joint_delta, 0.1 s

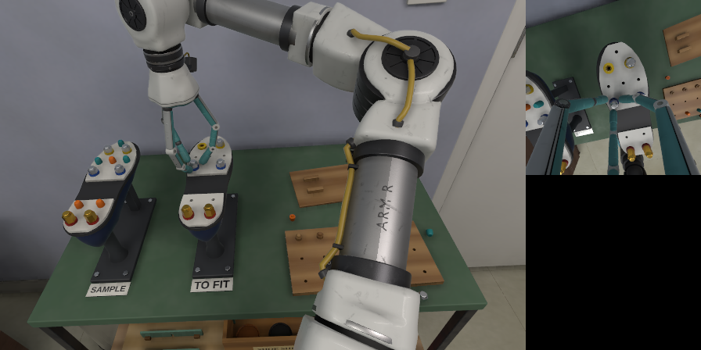R joints 138 24 -97 82 -65 99 13, 594 -16 178, 0 1 -100, -70 -72 0, 24, tips 0 -19 199, 16 9 199, -16 9 200. Torso joints 126. Base. Camera 88 -177 590, 74 3 -67, -2 -100 -6

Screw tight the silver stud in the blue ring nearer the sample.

R475502541501474523137501t500499500i500500500m500500500 B500500500
